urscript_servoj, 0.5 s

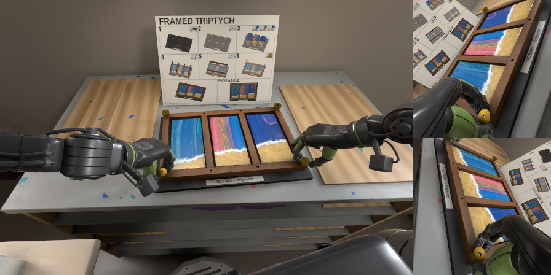R joints 109 111 -113 131 -85 56 158, 302 -361 53, -1 0 -100, 78 62 0, 20, tips 16 29 125, 24 64 126, 6 64 126, -9 41 57, -22 41 52. L joints 108 34 -119 130 51 -45 68, 372 24 51, 1 0 -100, -67 74 -1, 21, tips 15 -29 124, 24 -64 125, 6 -65 125, -9 -41 57, -22 -42 52. Torso joints 381. Base. Head -16 50. Camera 95 -23 496, 62 -17 -77, -27 -96 0
servoj([1.9069, 1.9447, -1.9765, 2.2779, -1.4906, 0.9760, 2.7586]) # right
rq_move(202) # right
set_thumb([0.016, 0.029, 0.125]) # right
set_index([0.024, 0.064, 0.126]) # right
set_middle([0.006, 0.064, 0.126]) # right
set_ring([-0.009, 0.041, 0.057]) # right
set_little([-0.022, 0.041, 0.052]) # right
servoj([1.8883, 0.5886, -2.0825, 2.2744, 0.8972, -0.7778, 1.1831]) # left
rq_move(200) # left
set_thumb([0.015, -0.029, 0.124]) # left
set_index([0.024, -0.064, 0.125]) # left
set_middle([0.006, -0.065, 0.125]) # left
set_ring([-0.009, -0.041, 0.057]) # left
set_little([-0.022, -0.042, 0.052]) # left
set_torso([0.381])
set_base([0.000, 0.000, 0.0000])
set_head([-0.2716, 0.8714])

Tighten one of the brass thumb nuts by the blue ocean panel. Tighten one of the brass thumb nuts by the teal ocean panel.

servoj([1.9232, 1.6165, -2.0531, 1.9385, -0.9922, 1.3394, 1.7056]) # right
rq_move(181) # right
set_thumb([0.016, 0.025, 0.125]) # right
set_index([0.024, 0.068, 0.126]) # right
set_middle([0.006, 0.067, 0.126]) # right
set_ring([-0.010, 0.042, 0.062]) # right
set_little([-0.022, 0.040, 0.056]) # right
servoj([1.7827, 0.3519, -1.9399, 2.2897, 0.9005, -1.4526, 1.9963]) # left
rq_move(185) # left
set_thumb([0.015, -0.026, 0.124]) # left
set_index([0.024, -0.068, 0.125]) # left
set_middle([0.006, -0.067, 0.125]) # left
set_ring([-0.010, -0.041, 0.059]) # left
set_little([-0.021, -0.040, 0.054]) # left
set_torso([0.383])
set_base([0.000, 0.000, 0.0003])
set_head([-0.2696, 0.8714])
